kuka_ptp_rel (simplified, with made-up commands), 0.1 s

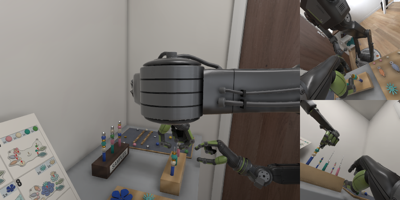R joints 5 3 -52 85 32 30 -18, 415 157 58, 69 68 -26, 31 5 95, 15, tips 15 26 125, 15 68 125, 7 43 74, -10 40 66, -22 39 60. L joints 87 66 -93 93 124 -94 -104, 376 319 135, -1 0 -100, 65 76 0, 11, tips 17 -29 107, 18 -65 108, 6 -44 73, -10 -40 65, -21 -38 58. Torso joints 473. Base. Camera -19 677 404, 82 -54 -21, -54 -84 3

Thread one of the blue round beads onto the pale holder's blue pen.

R: PTP_REL {A1 0.04, A2 0.01, A3 -0.06, A4 -0.15, A5 -0.02, A6 0.15, A7 0.06}
R: GRIP(14.6)
L: PTP_REL {A1 1.49, A2 0.11, A3 -0.19, A4 0.09, A5 0.71, A6 -0.96, A7 0.61}
L: GRIP(11.0)
